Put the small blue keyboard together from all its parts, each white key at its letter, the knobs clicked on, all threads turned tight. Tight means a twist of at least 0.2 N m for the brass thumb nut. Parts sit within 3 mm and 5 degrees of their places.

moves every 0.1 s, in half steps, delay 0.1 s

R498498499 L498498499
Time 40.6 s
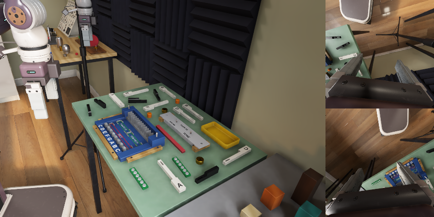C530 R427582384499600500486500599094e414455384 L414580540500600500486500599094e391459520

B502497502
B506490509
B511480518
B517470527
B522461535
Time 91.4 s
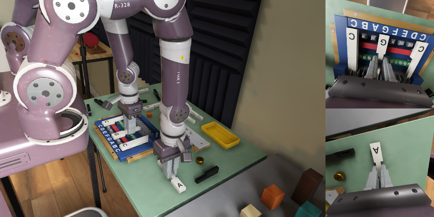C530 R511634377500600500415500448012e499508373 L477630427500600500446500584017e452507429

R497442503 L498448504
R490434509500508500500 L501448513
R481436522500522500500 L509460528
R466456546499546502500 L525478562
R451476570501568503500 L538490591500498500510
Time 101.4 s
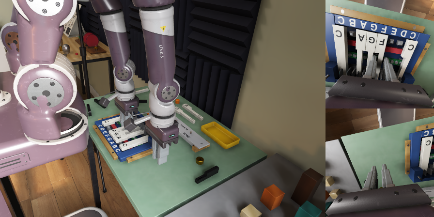C530 R503619377499600500446500584017e487494371 L473630433500600500445500584017e451507433

hold
L498494499
L498486499
L498466499
L502448501500502500500
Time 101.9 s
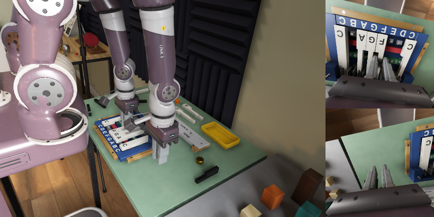C530 R503619377499600500446500584017e487494371 L473629433500600500445500584017e451506433

L508448506500510500500
L526460516500520500500
L556478532500544500500
L586490547500566500510
L604498557500578500500
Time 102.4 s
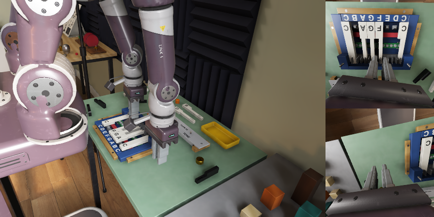C530 R503619376499600500446500584017e487494371 L482618437500600500467500594019e447499436

L611500561500584500500
L613500561501588498500
L614500564502588496500
L614500564504588495500
L611502561504586495500
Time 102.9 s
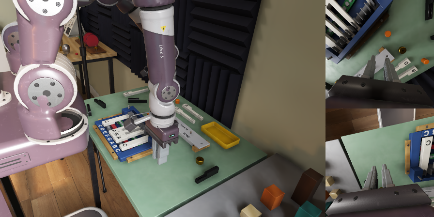C530 R503619377499600500446500584017e486494370 L512618454500600500544500590027e460512445

L595508551504572495500
L573516542504556495500
L543524526502534495500
L517528510502516495500
L504520502
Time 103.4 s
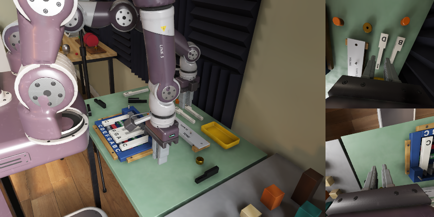C530 R503619377499600500446500584017e486494370 L531622465503600502582497557027e470531451

L500510500
hold
L498500499500500500500
hold
hold
hold
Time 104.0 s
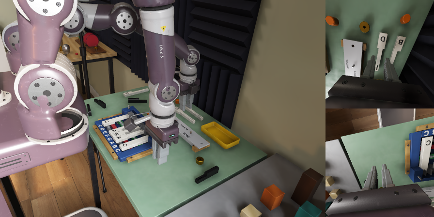C530 R503619377499600500446500584017e486494370 L532625465503600502583496556027e470534451

L497502501
L497510503
L497524503
L495534502
L496534500
L497528501
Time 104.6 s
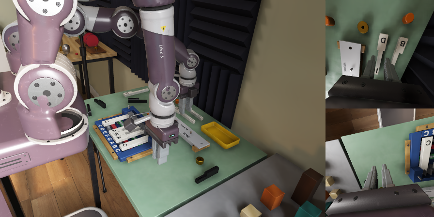C530 R503619377499600500446500584017e486494370 L531630465503600502583496556027e471538451

L498516499
hold
L498500499
hold
L497498501
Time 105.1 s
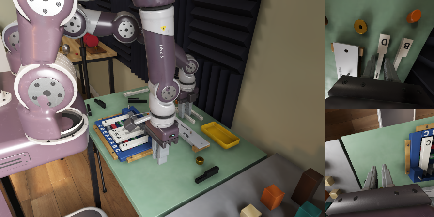C530 R503619377499600500446500584017e486494370 L532634465503600502583496556027e471541451

hold
hold
hold
L497498501500500500482
hold
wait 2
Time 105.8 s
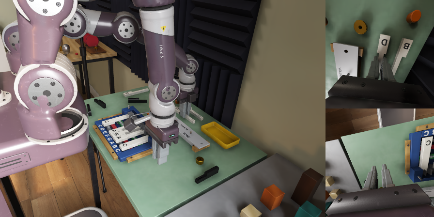C530 R503619377499600500446500584017e486494370 L531634465503600502583496556012e471541451

L498496499500500500496
L498492499
L498474499
L497452501
R498498504 L490436498500494500500
R500498509500504500500 L477432492500486500500
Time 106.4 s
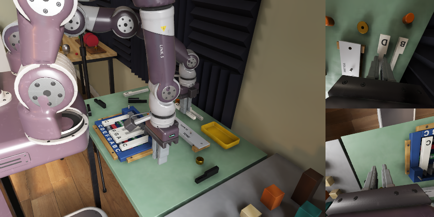C530 R503619377499600500446500584017e486494370 L531627465504600502583496556012e471537451

R510498531500516500500 L453442483497470501500
R522498563500530500500 L420464473497446503500
R534496592501544498510 L394484463496428505500
R542496613501554498500 L379494457496418505500
R544498623500558500500 L374496454496416505500
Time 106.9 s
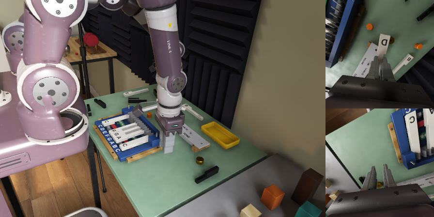C530 R509619392499600499469500595027e487496378 L513617458502600501550498587012e462515448

R544498623502558501500 L373498456497414503500
R546496623503560499500 L371498455498412504500
R546496623503560499500 L372498454498414504500
R547498624503560497500 L383502459499422502500
R547498624507560494500 L400508464499432502500
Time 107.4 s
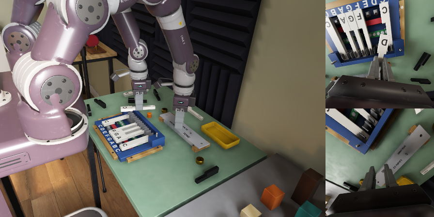C530 R522619424499600499523501597027e490504395 L480617447501600501474500597012e448500442

R549498625510560493500 L428516474499450502500
R549496625511560490500 L461522485499472502500
R550498623514560489500 L483520494
R548500618514556489500 L495512498
R539508599513546490500 L498504499
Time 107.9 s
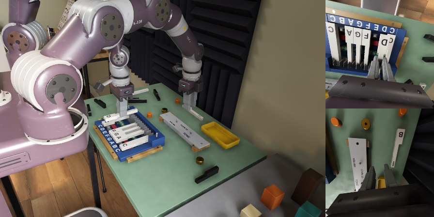C530 R535619457507600505571492570027e493520410 L467622442500600500446500584012e444498439

R528518570512534492500
R517524540509520495500
R508522517
R503516503503502497500 L499500497
hold
